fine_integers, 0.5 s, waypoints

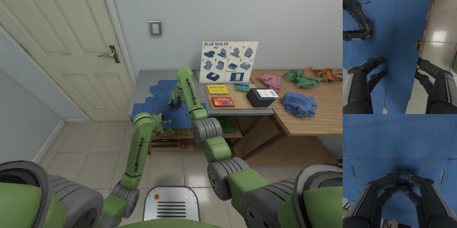R 630 -11 875, 1 22 -98, 2 -98 -22, 0, tips 18 -4 146, 18 5 144, -18 1 144, -18 -8 145. L 496 67 863, 54 -19 -82, -84 -14 -52, 63, tips 18 40 147, 18 -39 147, -18 -41 147, -18 39 147. Base. Camera 103 1 1466, 62 1 -79, 1 -100 0
62991,-1075,87492,-29233,-324,-178,0,1820,-394,14554,1842,525,14405,-1842,127,14425,-1842,-809,14536,49560,6711,86324,-20554,18850,-8075,6348,1842,4000,14671,1842,-3948,14651,-1842,-4051,14650,-1842,3949,14650,0,0,0

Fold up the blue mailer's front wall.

62896,-1110,86151,-29325,-312,-23,34,1840,1959,13137,1842,-2539,12453,-1842,-2879,12364,-1842,2576,12427,50117,6761,86470,-20573,18853,-8063,6383,1842,3998,14697,1842,-4049,14651,-1842,-4024,14648,-1842,4048,14651,-7,9,1
